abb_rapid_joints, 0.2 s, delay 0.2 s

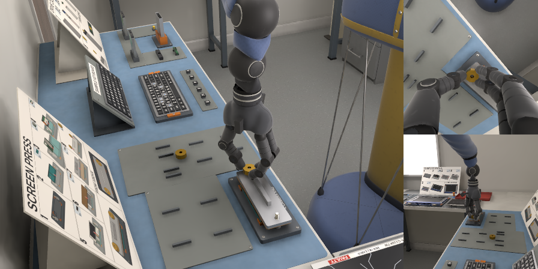R joints 101 3 -113 88 -68 11 56, 754 151 55, 0 0 -100, -48 88 0, 17, tips 0 -20 175, 15 19 177, -15 19 177. Torso joints 688. Camera 1212 802 703, -38 -73 -57, -86 50 -7
MoveAbsJ [100.7,3.5,-112.6,88.0,-68.5,11.3,55.8], vmax, fine, tool0;
g_MoveTo 17.1;
Set_thumb [0.0,-20.2,175.1];
Set_index [15.2,19.4,177.2];
Set_middle [-15.2,19.3,177.0];
Set_torso [687.9];

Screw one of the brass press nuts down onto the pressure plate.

MoveAbsJ [100.4,3.5,-112.2,87.8,-68.8,11.1,57.8], vmax, fine, tool0;
g_MoveTo 1.3;
Set_thumb [0.0,6.8,162.1];
Set_index [15.2,-2.6,168.2];
Set_middle [-15.2,-2.9,168.0];
